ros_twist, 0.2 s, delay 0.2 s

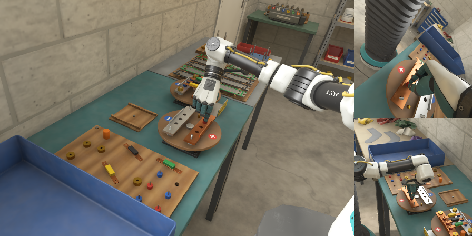R 329 -543 90, 0 -1 -100, 0 100 -1, 0, tips 14 38 124, 17 52 126, 7 44 66, -10 41 60, -22 41 54. Base. Camera 252 235 598, 19 -81 -56, -95 -30 12

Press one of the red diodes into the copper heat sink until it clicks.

twist: {linear: {x: 0.000, y: -0.002, z: 0.037}, angular: {x: 0.00, y: 0.00, z: 0.00}}
gripper: {position: 0.000}
thumb: {thumb_x: 0.000, thumb_y: 0.000, thumb_z: 0.000}
index: {index_x: 0.000, index_y: 0.000, index_z: 0.000}
middle: {middle_x: 0.000, middle_y: 0.000, middle_z: 0.000}
ring: {ring_x: 0.000, ring_y: 0.000, ring_z: 0.000}
little: {little_x: 0.000, little_y: 0.000, little_z: 0.000}
cmd_vel: {linear: {x: 0.000, y: 0.000}, angular: {z: 0.00}}
